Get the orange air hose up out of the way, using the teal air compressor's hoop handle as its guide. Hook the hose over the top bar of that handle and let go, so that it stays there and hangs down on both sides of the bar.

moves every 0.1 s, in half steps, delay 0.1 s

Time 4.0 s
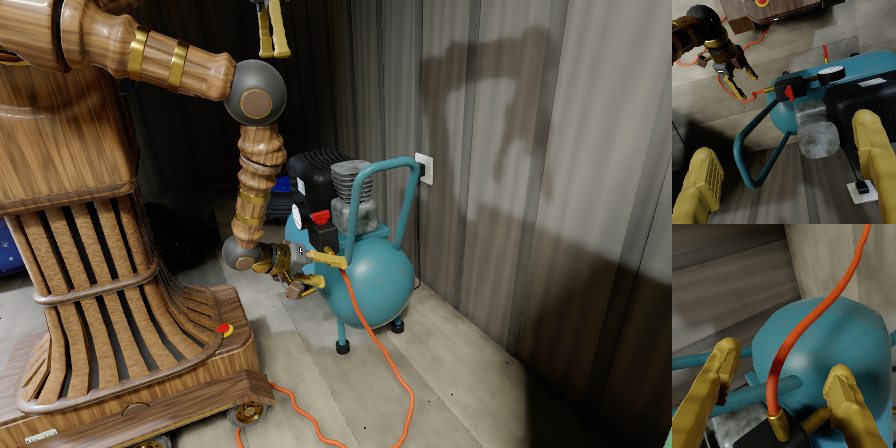C525 R491616436574553542434571527067e467514400 L470505461500600500460500591100e415449514

R498502500500498500500
R498500500
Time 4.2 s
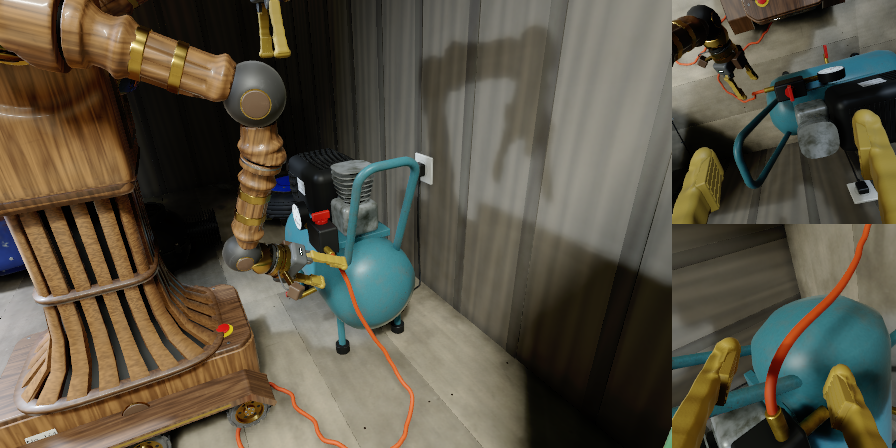C525 R491616436574553542434571526067e467515401 L470505461500600500460500591100e415449514

hold
hold
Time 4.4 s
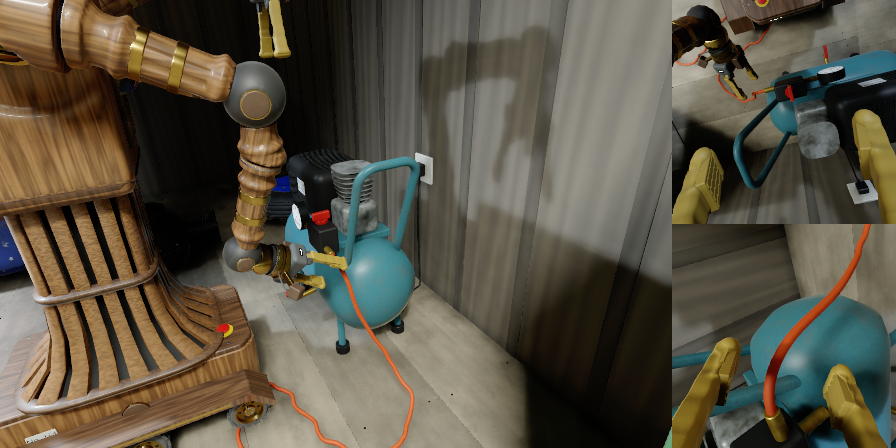C525 R491617436574553542434571526067e467515401 L470505461500600500460500591100e415449514

hold
hold
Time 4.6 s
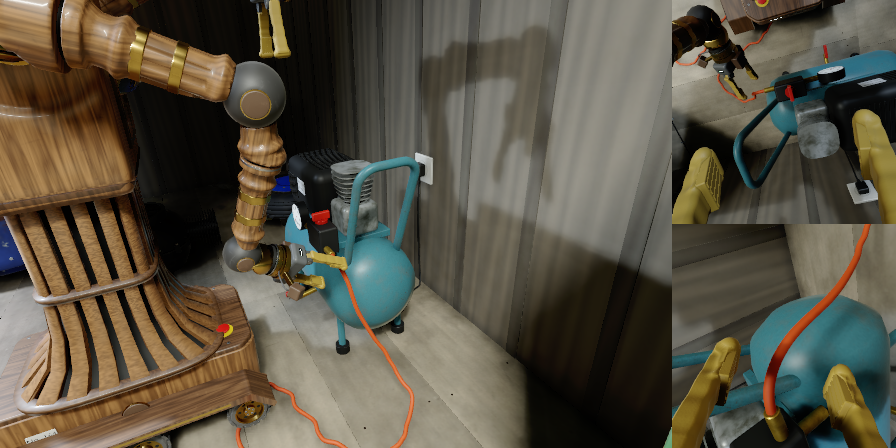C525 R491617436574553543434571526067e467515401 L470505461500600500460500591100e415449514

R498496498
hold
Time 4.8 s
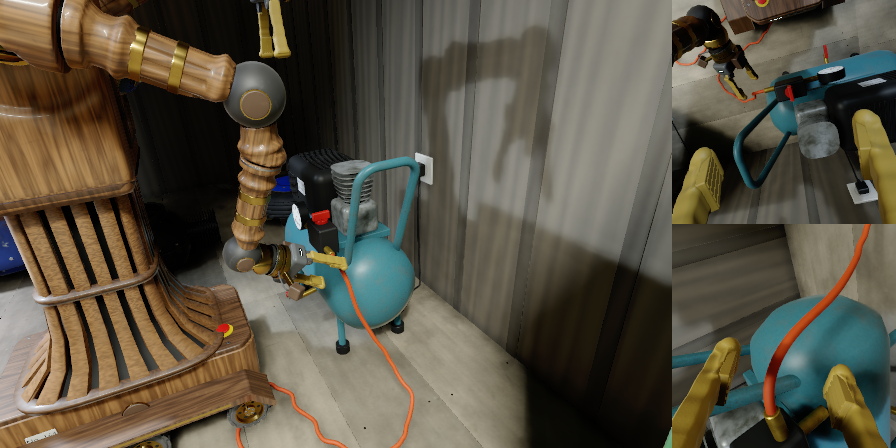C525 R491617436573553543434571526067e467515401 L470505461500600500460500591100e415449514

hold
hold
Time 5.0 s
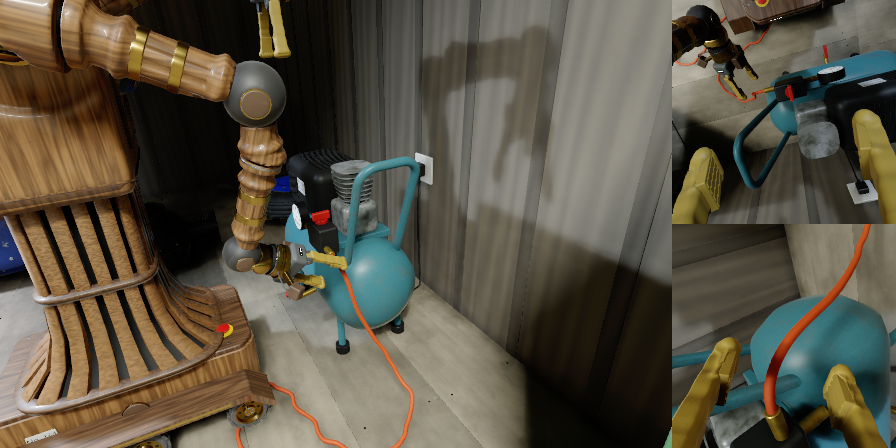C525 R490616436574553543434571526067e467515400 L470505461500600500460500591100e415449514

R508504504
R518512510
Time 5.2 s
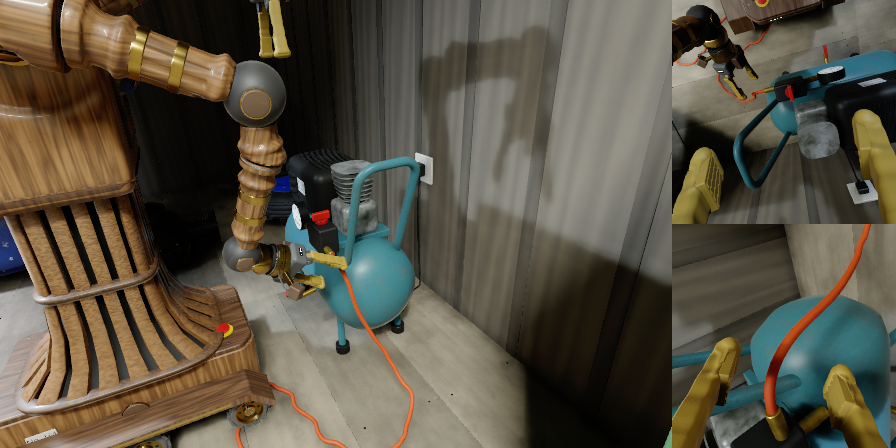C525 R491616436574553543434571526067e467514400 L470505461500600500460500591100e415449514

R532520521
R542526525
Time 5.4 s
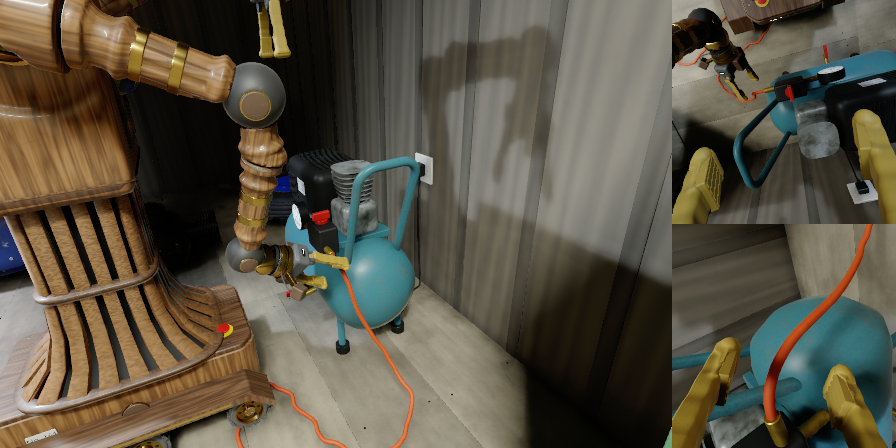C525 R492618437574553543434571526067e466515401 L470505461500600500460500591100e415449514

R547528529500498500500
R547530529
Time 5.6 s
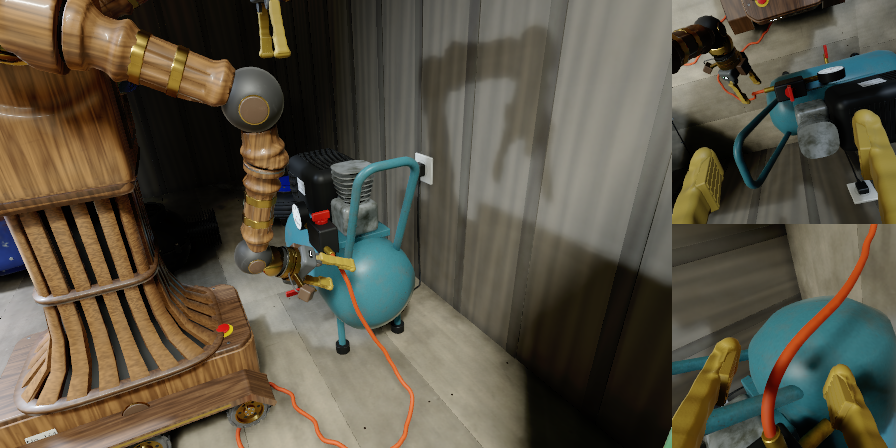C525 R496620439574553543434571526067e466517401 L470505461500600500460500591100e415449514

R542526525500498500500
R534520521
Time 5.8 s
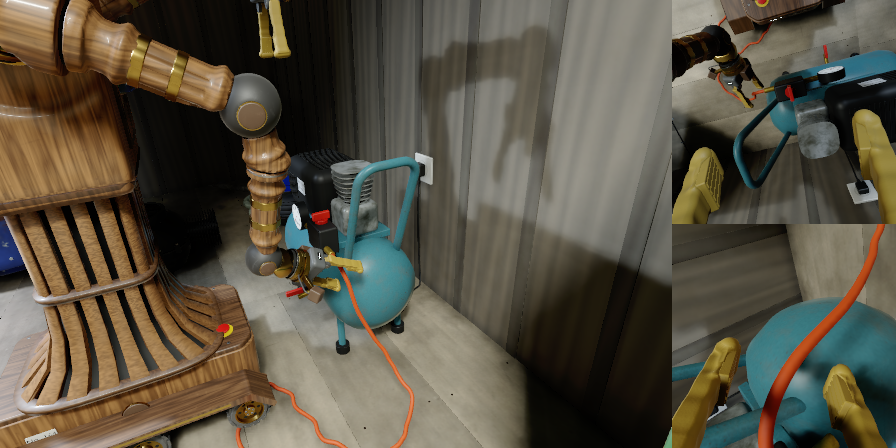C525 R500623441573553543434571526067e464519402 L470505461500600500460500591100e415449514

R522512512
hold
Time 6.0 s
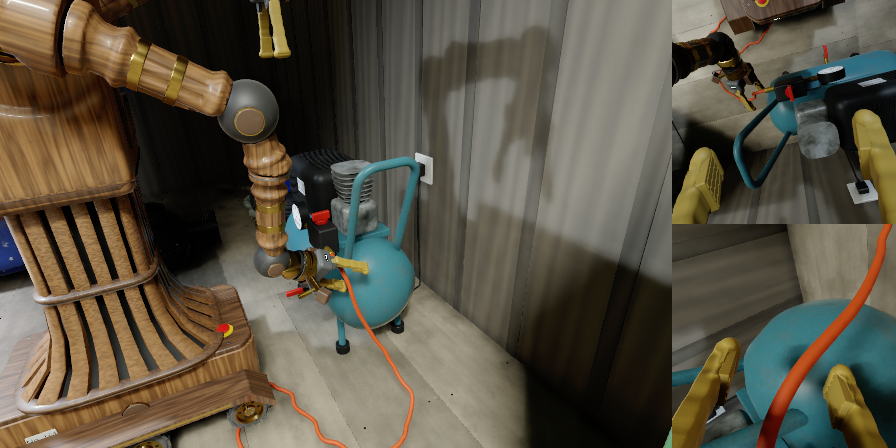C525 R503625443573553543434571525067e463521403 L470505461500600500460500591100e415449514

hold
R498500500500500500460
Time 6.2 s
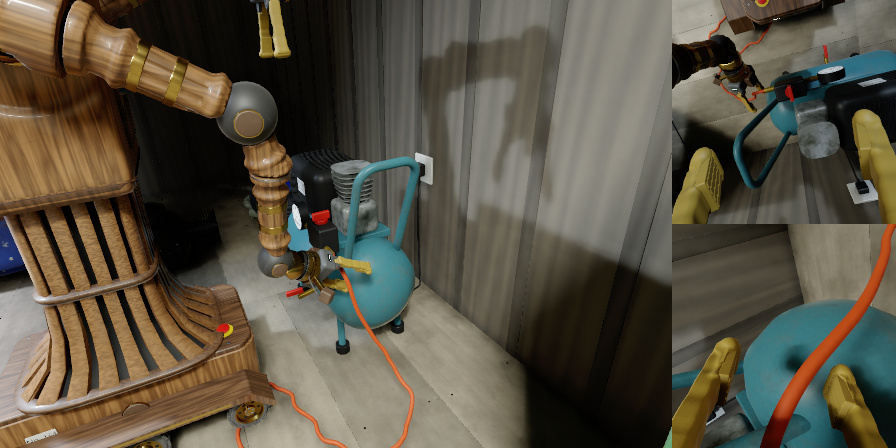C525 R504625443573553543434571525067e462521403 L470505461500600500460500591100e415449514

R498498500500500500460
R498498500500500500460
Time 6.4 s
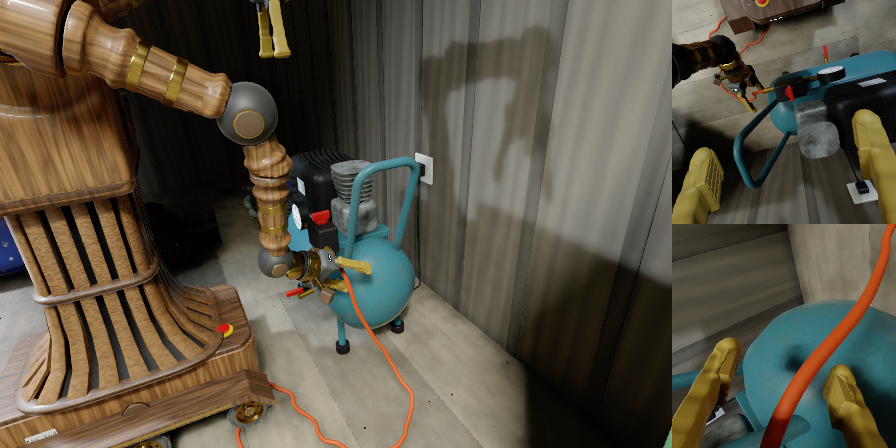C525 R504625443573553543434571525062e462522403 L470505461500600500460500591100e415449514

R498496500500500500460
R498498500500500500464
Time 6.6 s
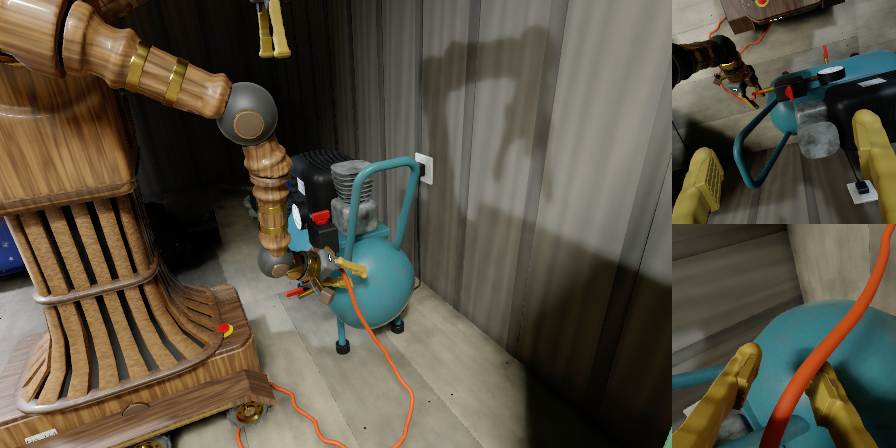C525 R504625443573553543434571525026e462522403 L470505461500600500460500591100e415449514

hold
R498498498
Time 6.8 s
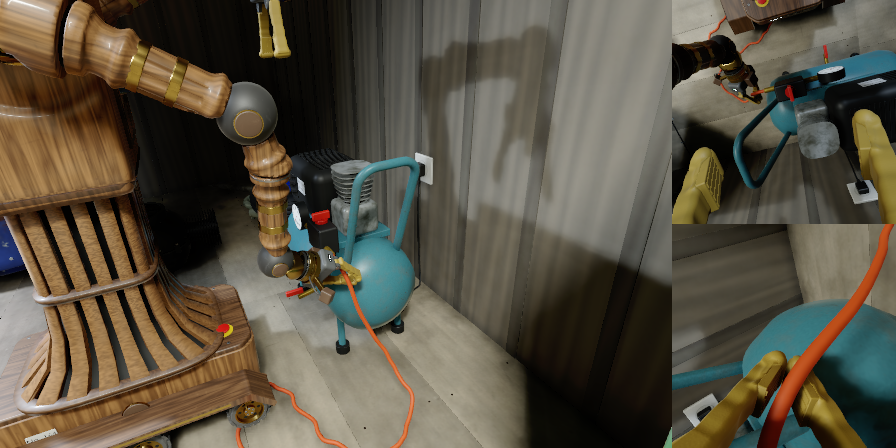C525 R504625444573553543434571525000e462522403 L470505461500600500460500591100e415449514

hold
hold
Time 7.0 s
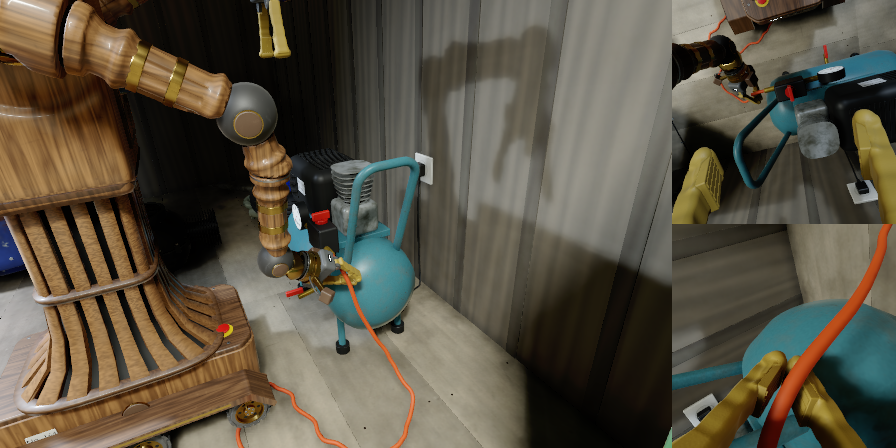C525 R504625444573553543434571525000e462522403 L470505461500600500460500591100e415449514

hold
R500478488494494498500
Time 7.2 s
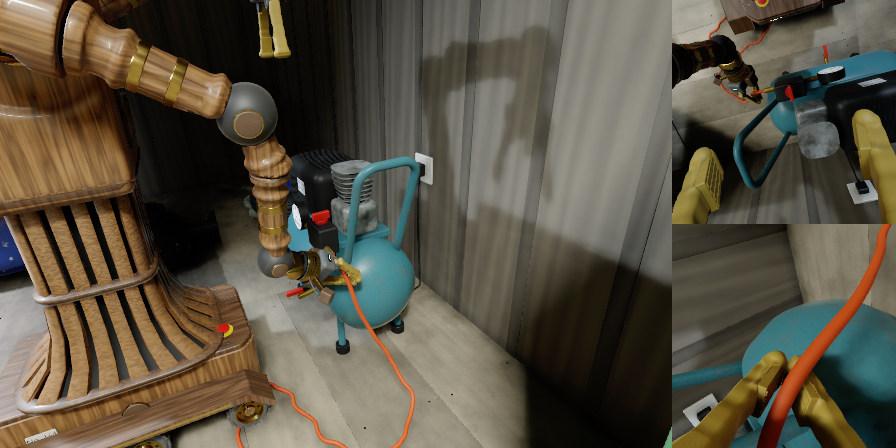C525 R504625443573553543434571525000e462522403 L470505461500600500460500591100e415449514

R502460476488490496500
R507434462482482496500
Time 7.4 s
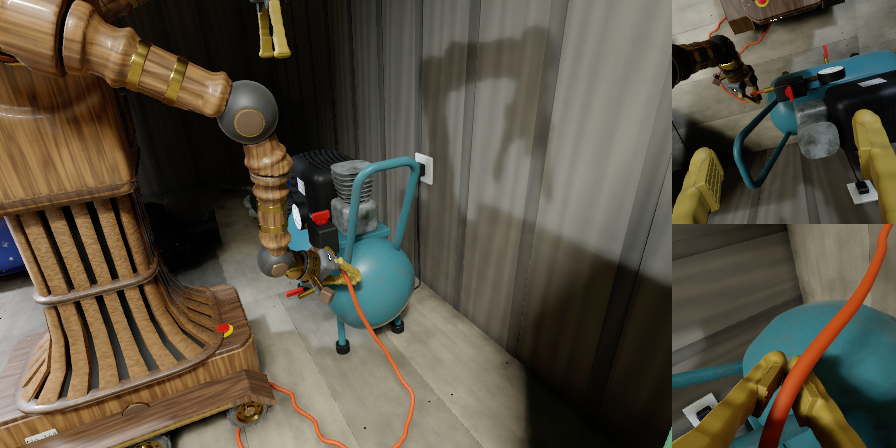C525 R504624443573553544434571524000e463521403 L470505461500600500460500591100e415449514

R507418454478478496500
R507400450474474495500e542394489
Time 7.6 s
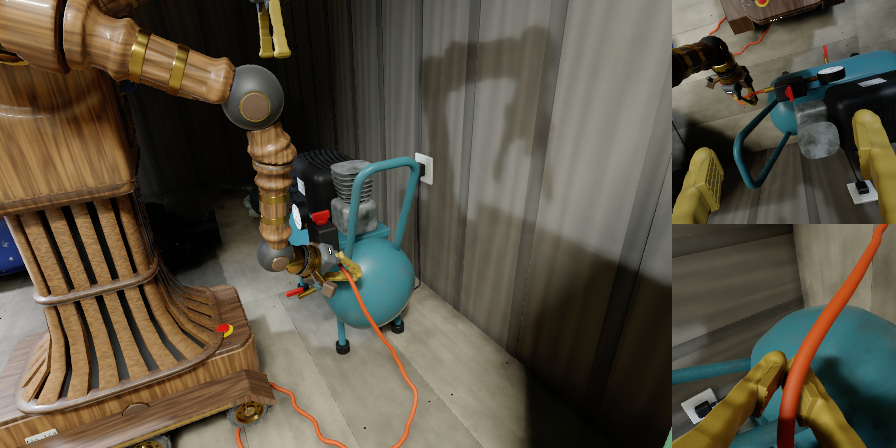C525 R504619440571555545434573516000e465516403 L470505461500600500460500591100e415449514

R511388446470476493500e538376487
R509374452470474495500 L496498498
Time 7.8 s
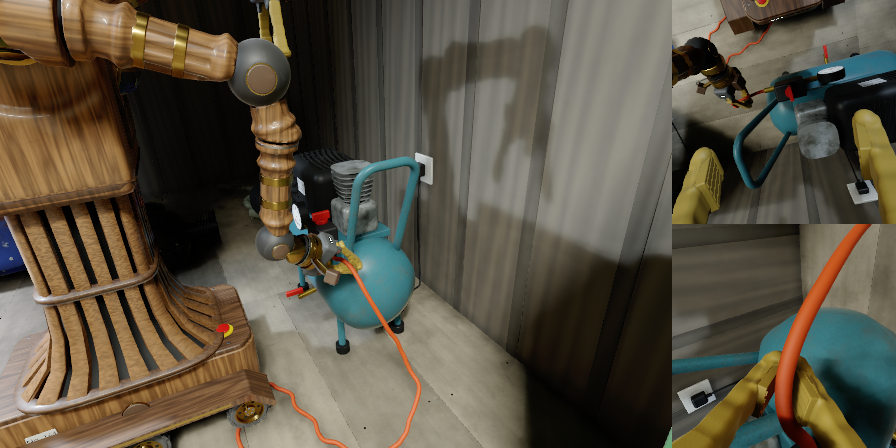C525 R504612436568557545434574506000e469507402 L470505461500600500460500591100e416449514

R509364458470474495500
R507356468470476497500
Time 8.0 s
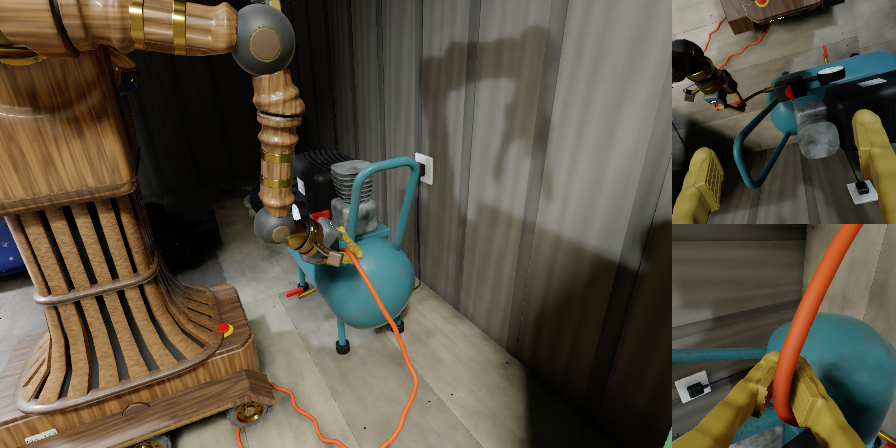C525 R505603433566561545434575495000e472497402 L470505461500600500460500591100e416449514

R502352478470476497500
R494352492476480506500
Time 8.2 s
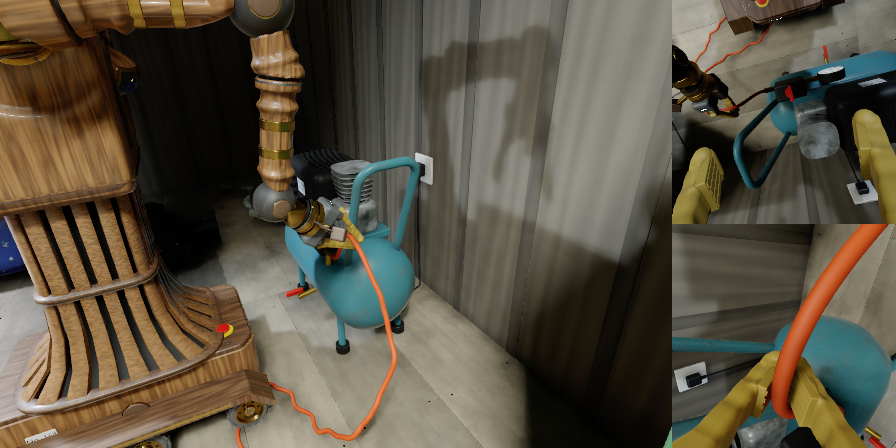C525 R505593431563564544435575484000e473484402 L470505461500600500460500591100e416449514

R490350500484484512500e470338487
R484352514492488520500
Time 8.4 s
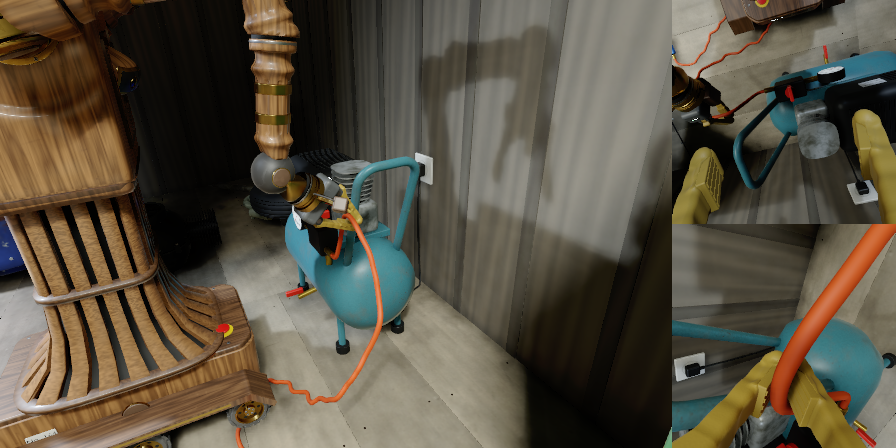C525 R505582430560568543436572475000e471471404 L470505461500600500460500591100e416449514

R481356526496490524500
R485368542495492528500
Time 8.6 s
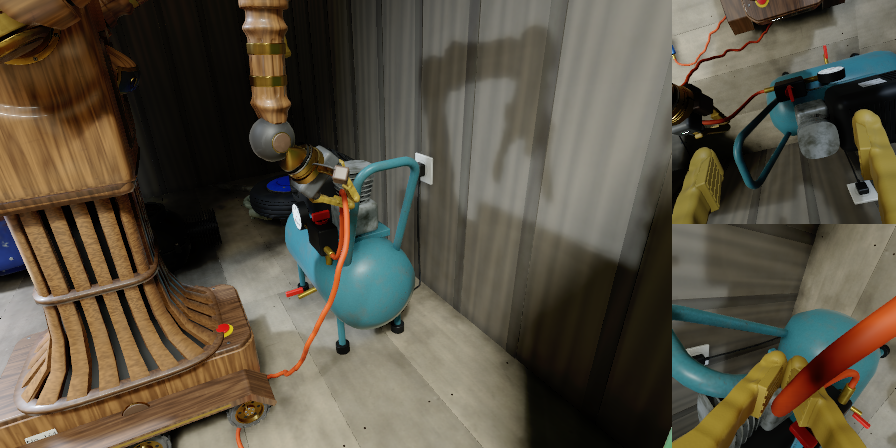C525 R504570431555572543433568471000e468458403 L470505461500600500460500591100e416449514

R495382552493496528500
R505398554494498524500
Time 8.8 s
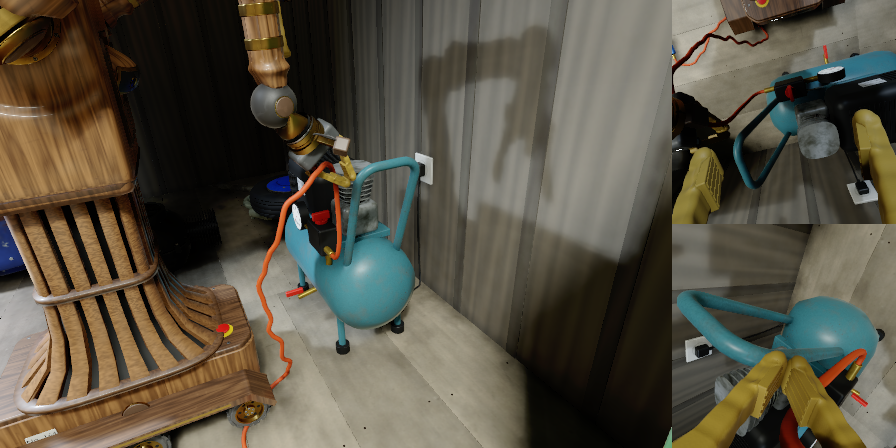C525 R503560435548576543429563469000e464446400 L470505461500600500460500591100e416449514

R509418548494498520500
R505446534496498514500
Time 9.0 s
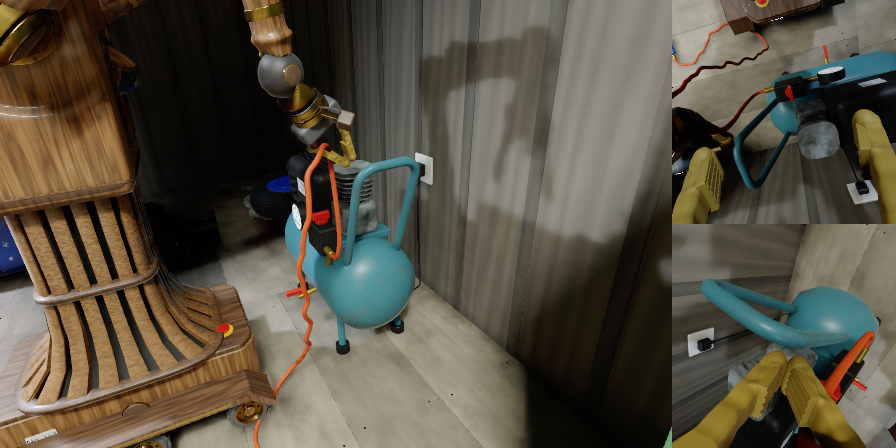C525 R503552439543580541425557467000e459437399 L470505461500600500460500591100e416449514

hold
hold
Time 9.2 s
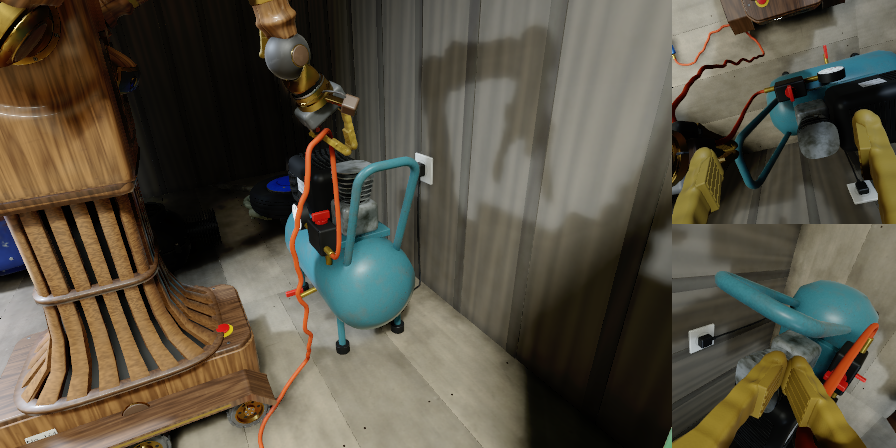C525 R504549442540582540423554466000e456434398 L470505461500600500460500591100e416449514

hold
hold
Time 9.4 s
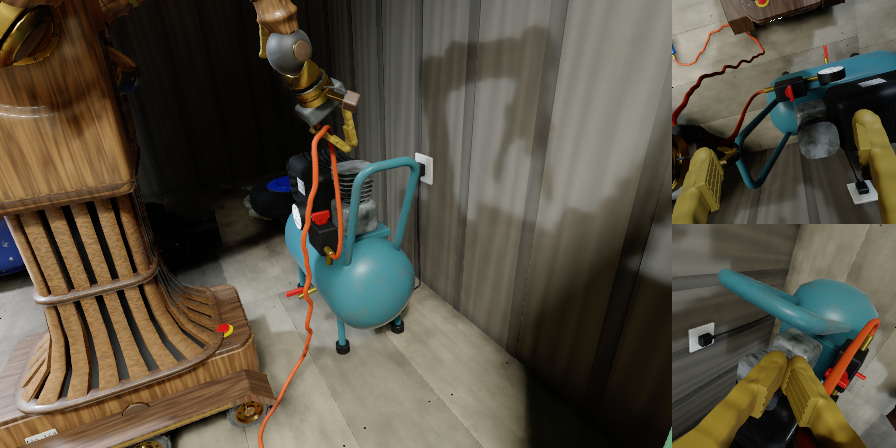C525 R504548442539583540423553466000e456433397 L470505461500600500460500591100e416449514

hold
hold
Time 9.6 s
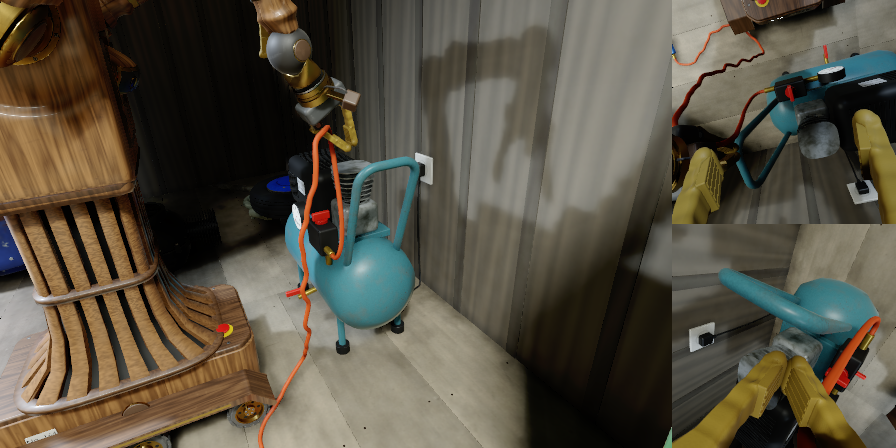C525 R504548442539583540423553466000e456433397 L470505461500600500460500591100e415449514

R518496512496500506500
R539494527494500512500
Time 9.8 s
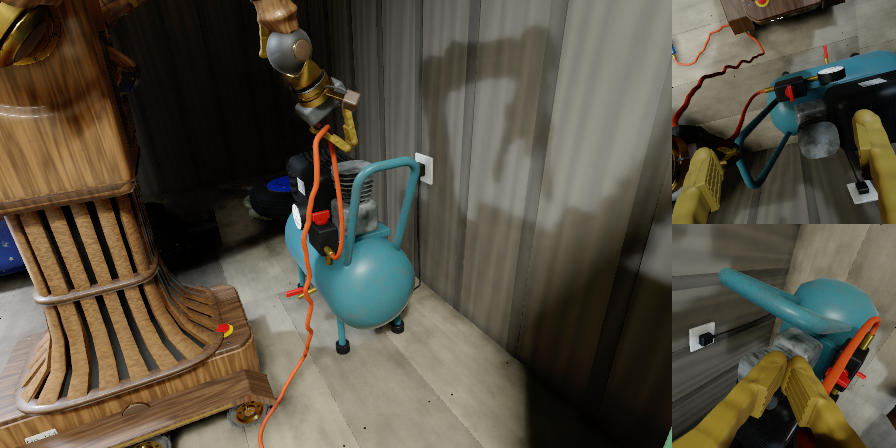C525 R504548442539583540422553466000e456433397 L470505461500600500460500591100e415449514

R567492543490500520500
R587490552488502524500
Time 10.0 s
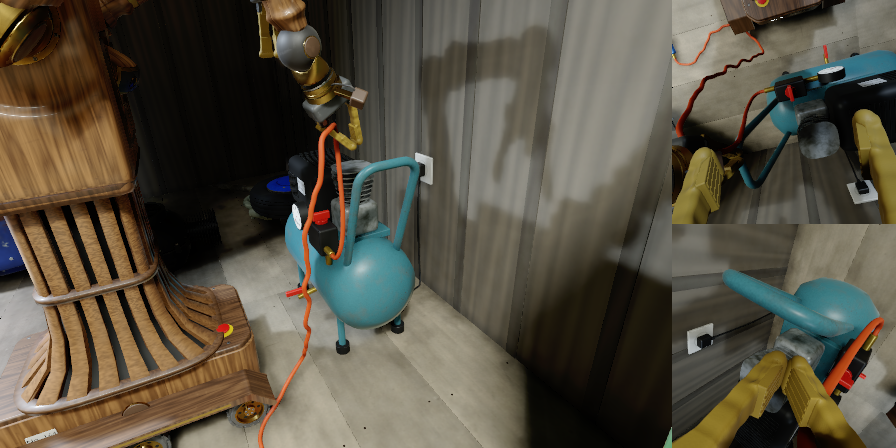C525 R508548445536585539421550465000e457434397 L470505461500600500460500591100e415449514

R599486554488502524500
R603486550490502524500
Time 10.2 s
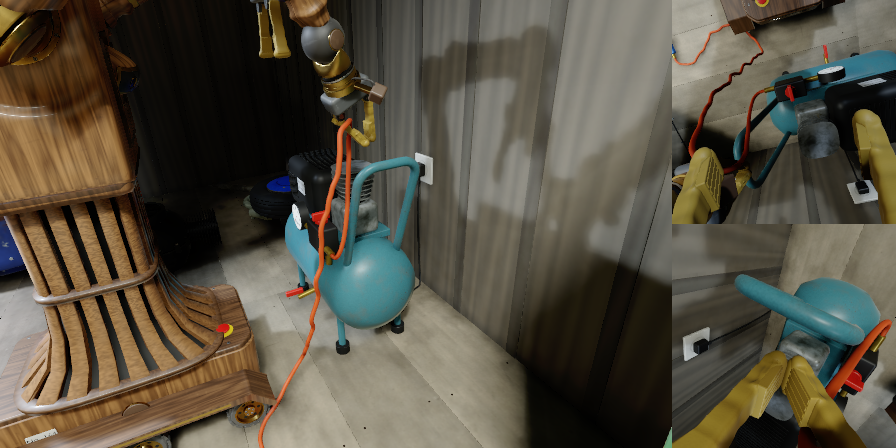C525 R516548449530588535417543463000e460438396 L470505461500600500460500591100e415449514

R603490542490500522500
R601496532492500520500
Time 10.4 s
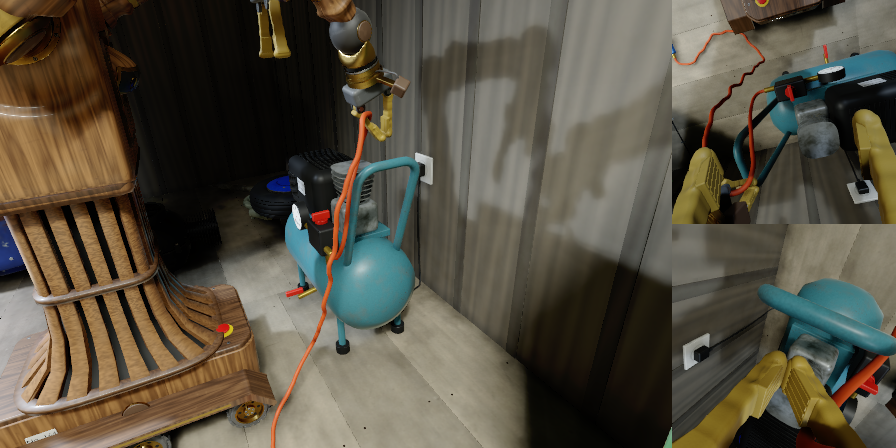C525 R524547454525591532415536462000e464444396 L470505461500600500460500591100e415449514

R590510506492500516500
R578524476494502514500
